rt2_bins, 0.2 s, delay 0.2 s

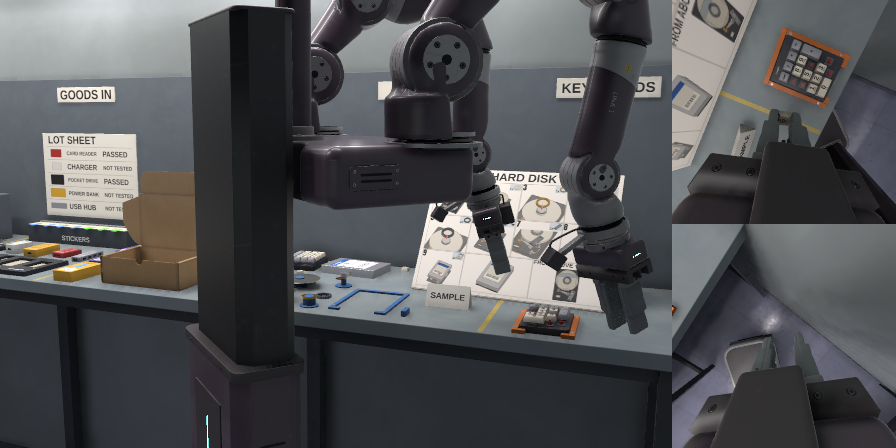R 339 -287 948, 30 -10 -95, -3 -99 10, 28. L 397 58 959, 29 -10 -95, -61 -78 -10, 17. Base. Camera -491 -983 1245, 45 88 -15, 89 -46 0

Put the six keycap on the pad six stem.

0 128 128 128 128 128 128 179 142 108 108 144 159 120 222 128 128 128
